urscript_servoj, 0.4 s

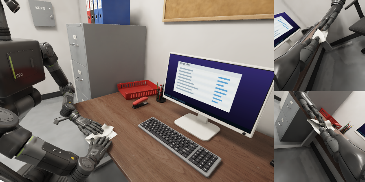R joints 68 29 -115 44 -2 61 56, 502 -152 678, 1 41 -91, 0 91 41, 29, tips 56 104 75, 28 142 97, 4 153 102, -18 144 99, -40 123 85. L joints 12 20 -61 103 -36 -47 64, 399 -16 681, 41 -15 -90, -84 31 -44, 27, tips 55 -104 74, 27 -140 100, 5 -151 105, -17 -143 101, -40 -122 86. Torso joints 266. Camera 749 -666 1285, -10 91 -39, 99 12 2
servoj([1.1897, 0.5140, -1.9989, 0.7689, -0.0375, 1.0566, 0.9703]) # right
rq_move(178) # right
set_thumb([0.056, 0.104, 0.075]) # right
set_index([0.028, 0.142, 0.097]) # right
set_middle([0.004, 0.153, 0.102]) # right
set_ring([-0.018, 0.144, 0.099]) # right
set_little([-0.040, 0.123, 0.085]) # right
servoj([0.2121, 0.3561, -1.0609, 1.7900, -0.6239, -0.8197, 1.1151]) # left
rq_move(184) # left
set_thumb([0.055, -0.104, 0.074]) # left
set_index([0.027, -0.140, 0.100]) # left
set_middle([0.005, -0.151, 0.105]) # left
set_ring([-0.017, -0.143, 0.101]) # left
set_little([-0.040, -0.122, 0.086]) # left
set_torso([0.266])

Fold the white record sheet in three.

servoj([1.1978, 0.5069, -2.0202, 0.7762, -0.0565, 1.0284, 0.9904]) # right
rq_move(214) # right
set_index([0.026, 0.142, 0.099]) # right
set_middle([0.003, 0.145, 0.110]) # right
set_ring([-0.017, 0.145, 0.095]) # right
servoj([0.2428, 0.4593, -1.0853, 1.8765, -0.4996, -0.7818, 1.0421]) # left
rq_move(179) # left
set_index([0.028, -0.142, 0.098]) # left
set_middle([0.005, -0.153, 0.102]) # left
set_ring([-0.018, -0.141, 0.100]) # left
set_little([-0.040, -0.123, 0.085]) # left
